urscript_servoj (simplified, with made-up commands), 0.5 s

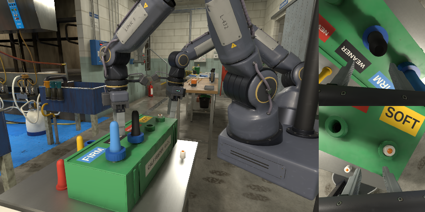R joints -39 62 21 79 -37 56 15, 381 214 160, 7 10 -99, 88 -48 1, 42. L joints 72 16 36 106 -32 53 -126, 323 482 172, 0 -1 -100, -96 28 0, 70. Torso joints 582. Base. Camera -215 736 382, 77 -59 -23, -61 -79 0
right: servoj([-0.6884, 1.0842, 0.3605, 1.3856, -0.6506, 0.9703, 0.2536])
right: rq_move(158)
left: servoj([1.2513, 0.2841, 0.6234, 1.8456, -0.5585, 0.9180, -2.2050])
left: rq_move(93)
set_torso([0.582])
set_base([0.000, 0.000, 0.0000])

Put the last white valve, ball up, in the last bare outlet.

right: servoj([-0.8159, 1.0635, 0.3495, 1.5965, -0.6794, 0.8246, 0.4212])
left: servoj([1.1825, 0.5494, 0.5062, 1.3688, -0.5757, 1.0909, -1.8841])
left: rq_move(149)
set_torso([0.581])
set_base([0.000, 0.000, -0.0003])
